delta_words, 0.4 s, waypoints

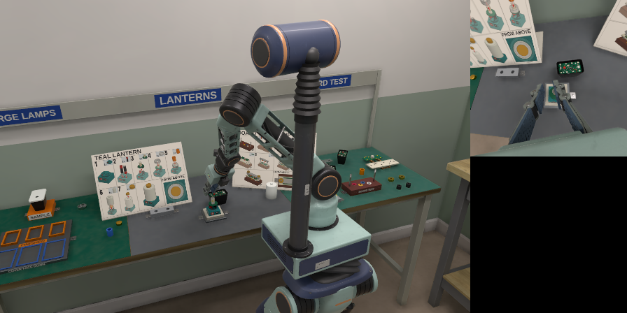R -123 775 1325, -32 81 49, 84 0 54, 23. Base. Camera 907, -1 42 91, 100 2 0

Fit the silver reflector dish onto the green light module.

R right 0 tipaway 0 B500533501
